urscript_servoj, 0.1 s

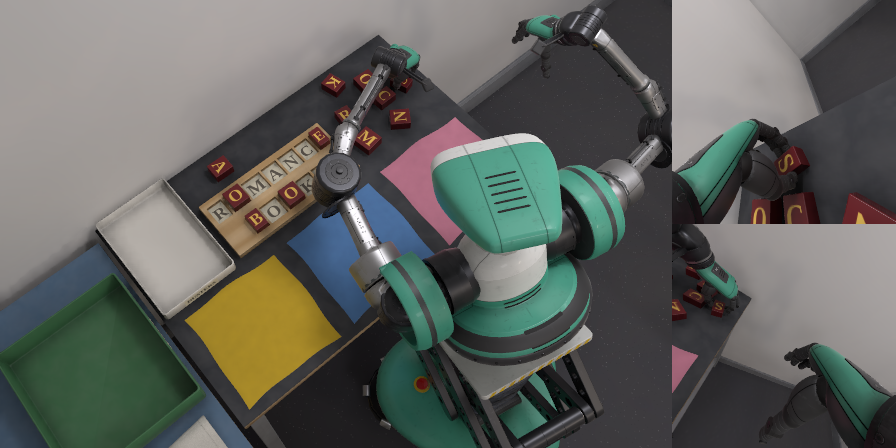R joints 74 76 -12 118 -100 100 -149, 495 -348 179, 0 0 -100, 100 0 0, 96, tips 15 -12 123, 21 106 124, 4 106 125, -13 107 122, -28 104 102. L joints 120 5 -98 60 97 -51 -9, 682 -116 27, 14 8 -99, -48 88 0, 27, tips 15 -26 124, 24 -68 125, 7 -68 125, -10 -40 58, -21 -40 52. Torso joints 86. Base. Camera -265 517 1520, 40 -18 -90, -47 -88 -4
servoj([1.2957, 1.3300, -0.2098, 2.0622, -1.7379, 1.7509, -2.6063]) # right
rq_move(0) # right
set_thumb([0.015, -0.012, 0.123]) # right
set_index([0.021, 0.106, 0.124]) # right
set_middle([0.004, 0.106, 0.125]) # right
set_ring([-0.013, 0.107, 0.122]) # right
set_little([-0.028, 0.104, 0.102]) # right
servoj([2.1025, 0.0826, -1.7038, 1.0427, 1.6999, -0.8950, -0.1512]) # left
rq_move(183) # left
set_thumb([0.015, -0.026, 0.124]) # left
set_index([0.024, -0.068, 0.125]) # left
set_middle([0.007, -0.068, 0.125]) # left
set_ring([-0.010, -0.040, 0.058]) # left
set_little([-0.021, -0.040, 0.052]) # left
set_torso([0.086])
set_base([0.000, 0.000, 0.0000])

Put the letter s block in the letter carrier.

servoj([1.2950, 1.3310, -0.2090, 2.0629, -1.7372, 1.7506, -2.6059]) # right
servoj([2.1249, 0.0824, -1.6804, 1.0359, 1.7097, -0.9286, -0.1573]) # left
rq_move(223) # left
set_thumb([0.016, -0.042, 0.120]) # left
set_index([0.023, -0.059, 0.123]) # left
set_middle([0.006, -0.060, 0.123]) # left
set_ring([-0.010, -0.041, 0.057]) # left
